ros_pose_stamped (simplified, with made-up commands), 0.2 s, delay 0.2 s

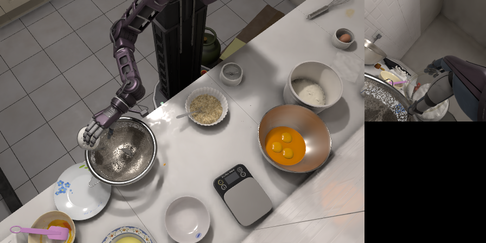R 252 -640 203, 18 -70 -69, 12 -68 72, 74, tips 12 -5 105, 18 80 105, 4 84 105, -11 83 103, -23 78 91. Camera 666 -632 1106, -30 25 -92, 64 77 0
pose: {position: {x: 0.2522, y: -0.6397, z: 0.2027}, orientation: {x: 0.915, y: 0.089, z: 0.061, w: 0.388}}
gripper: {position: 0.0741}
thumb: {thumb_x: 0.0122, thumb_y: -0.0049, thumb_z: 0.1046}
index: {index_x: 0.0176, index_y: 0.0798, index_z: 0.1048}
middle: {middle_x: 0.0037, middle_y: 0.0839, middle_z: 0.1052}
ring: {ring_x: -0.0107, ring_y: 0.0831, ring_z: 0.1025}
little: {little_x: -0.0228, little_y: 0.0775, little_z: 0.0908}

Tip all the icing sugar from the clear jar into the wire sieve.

pose: {position: {x: 0.2587, y: -0.6310, z: 0.1880}, orientation: {x: 0.902, y: 0.139, z: -0.089, w: 0.398}}
gripper: {position: 0.0591}
thumb: {thumb_x: 0.0113, thumb_y: 0.0233, thumb_z: 0.1066}
index: {index_x: 0.0177, index_y: 0.0640, index_z: 0.1056}
middle: {middle_x: 0.0034, middle_y: 0.0705, middle_z: 0.1048}
ring: {ring_x: -0.0103, ring_y: 0.0775, ring_z: 0.1029}
little: {little_x: -0.0231, little_y: 0.0761, little_z: 0.0912}
